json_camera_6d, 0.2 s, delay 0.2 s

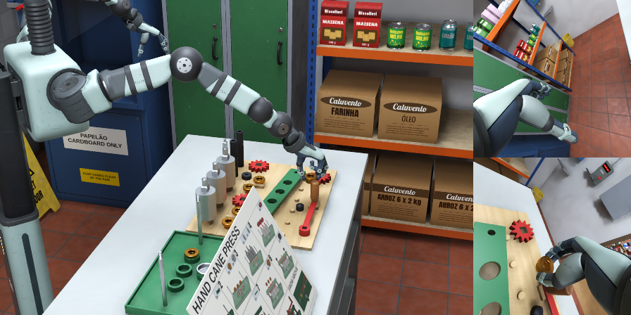R 209 50 1893, 3 88 47, 97 -13 19, 30, tips 13 17 104, 20 59 106, 5 59 106, -8 35 48. L -293 -368 2350, 2 88 47, -87 25 -43, 81, tips 13 10 103, 18 -89 104, 3 -89 105, -11 -90 102. Base. Camera 1013, -3 -88 -47
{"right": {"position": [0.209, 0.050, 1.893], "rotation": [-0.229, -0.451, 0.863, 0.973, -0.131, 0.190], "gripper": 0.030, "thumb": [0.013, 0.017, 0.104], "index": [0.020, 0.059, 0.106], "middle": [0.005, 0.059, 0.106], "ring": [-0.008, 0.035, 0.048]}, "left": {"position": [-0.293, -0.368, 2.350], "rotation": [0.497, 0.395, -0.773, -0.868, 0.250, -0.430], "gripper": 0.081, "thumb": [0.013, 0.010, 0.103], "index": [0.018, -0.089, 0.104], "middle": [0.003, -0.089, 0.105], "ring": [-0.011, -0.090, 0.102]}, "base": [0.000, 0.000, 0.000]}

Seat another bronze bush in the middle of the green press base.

{"right": {"position": [0.185, 0.025, 1.819], "rotation": [-0.028, -0.467, 0.884, 0.999, -0.040, 0.011], "gripper": 0.014, "thumb": [0.013, 0.035, 0.100], "index": [0.019, 0.051, 0.104], "middle": [0.005, 0.050, 0.103], "ring": [-0.008, 0.036, 0.047]}, "left": {"position": [-0.294, -0.368, 2.350], "rotation": [0.497, 0.394, -0.773, -0.867, 0.251, -0.429], "gripper": 0.081, "thumb": [0.013, 0.010, 0.103], "index": [0.018, -0.089, 0.104], "middle": [0.003, -0.089, 0.105], "ring": [-0.011, -0.090, 0.102]}, "base": [0.000, 0.000, 0.000]}
